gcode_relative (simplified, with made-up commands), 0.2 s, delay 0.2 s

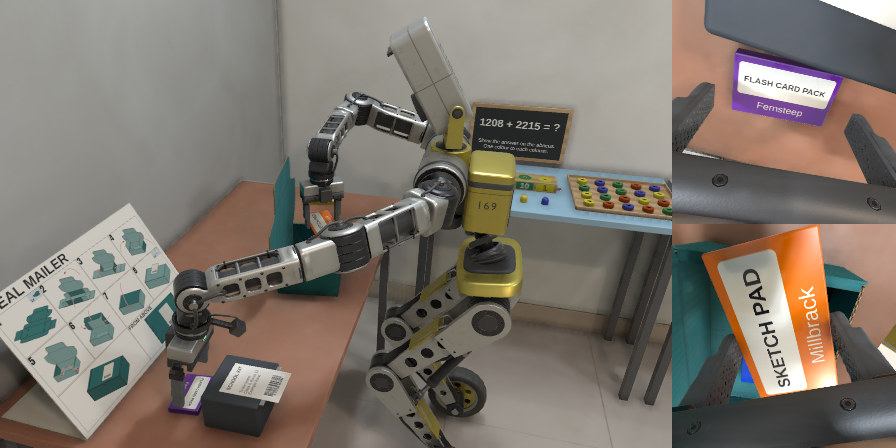R 364 66 872, 0 -1 -100, -84 -55 1, 73. L 457 651 810, 14 1 -99, -11 99 0, 110. Base. Camera -21 1339 1565, 23 -85 -47, -96 -26 0

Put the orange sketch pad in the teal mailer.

T1 G91 G1 X0.6 Y22.6 Z-27.1 A0.0 B-0.2 C-8.1 S69.3
